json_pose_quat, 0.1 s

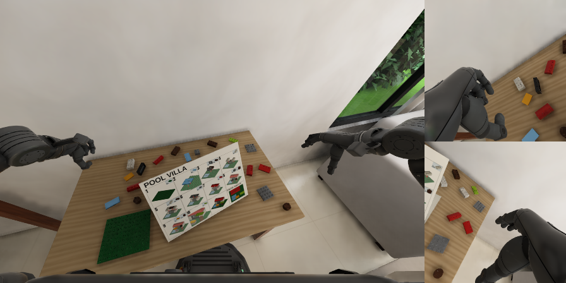R 367 -367 327, 0 0 -100, 96 26 0, 96, tips 15 -12 123, 21 106 124, 4 106 125, -13 107 122, -28 104 102. L 386 452 290, 1 1 -100, -96 -29 -1, 23, tips 16 -19 111, 17 -70 106, 6 -43 73, -10 -40 65, -21 -40 59. Base. Head 0 47. Camera 70 0 726, 68 0 -73, 0 -100 0
{"right": {"position": [0.367, -0.367, 0.327], "rotation": [0.001, -0.607, -0.795, 0.000], "gripper": 0.096, "thumb": [0.015, -0.012, 0.123], "index": [0.021, 0.106, 0.124], "middle": [0.004, 0.106, 0.125], "ring": [-0.013, 0.107, 0.122], "little": [-0.028, 0.104, 0.102]}, "left": {"position": [0.386, 0.452, 0.290], "rotation": [0.005, -0.803, 0.596, 0.000], "gripper": 0.023, "thumb": [0.016, -0.019, 0.111], "index": [0.017, -0.070, 0.106], "middle": [0.006, -0.043, 0.073], "ring": [-0.010, -0.040, 0.065], "little": [-0.021, -0.040, 0.059]}, "base": [0.000, 0.000, 0.000], "head": [0.000, 0.820]}

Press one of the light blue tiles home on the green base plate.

{"left": {"position": [0.371, 0.462, 0.236], "rotation": [0.006, -0.821, 0.571, 0.000], "gripper": 0.025, "thumb": [0.016, -0.015, 0.108], "index": [0.016, -0.075, 0.107], "middle": [0.006, -0.043, 0.074], "ring": [-0.010, -0.040, 0.066], "little": [-0.021, -0.040, 0.060]}}
